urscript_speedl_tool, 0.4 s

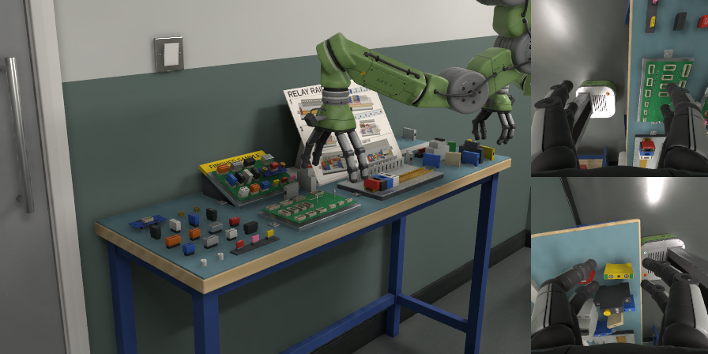R 755 475 1984, -7 100 -6, 60 0 -80, 64, tips 18 -40 147, 18 40 147, -18 41 147, -18 -41 147. L 151 382 1312, 0 100 0, -65 0 76, 126, tips 18 74 147, 18 -74 147, -18 -74 147, -18 74 147. Base. Camera 545, 0 29 96, 100 1 0

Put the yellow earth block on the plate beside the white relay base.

speedl(in_tool([-0.003, 0.000, 0.003, 0.00, 0.00, 0.00]), a=5) # right
rq_move(126) # right
set_thumb([0.000, 0.000, 0.000]) # right
set_index([0.000, 0.000, 0.000]) # right
set_middle([0.000, 0.000, 0.000]) # right
set_ring([0.000, 0.000, 0.000]) # right
speedl(in_tool([0.000, 0.000, 0.000, 0.00, 0.00, 0.00]), a=5) # left
rq_move(0) # left
set_thumb([0.000, 0.000, 0.000]) # left
set_index([0.000, 0.000, 0.000]) # left
set_middle([0.000, 0.000, 0.000]) # left
set_ring([0.000, 0.000, 0.000]) # left
set_base([0.000, 0.000, 0.000])
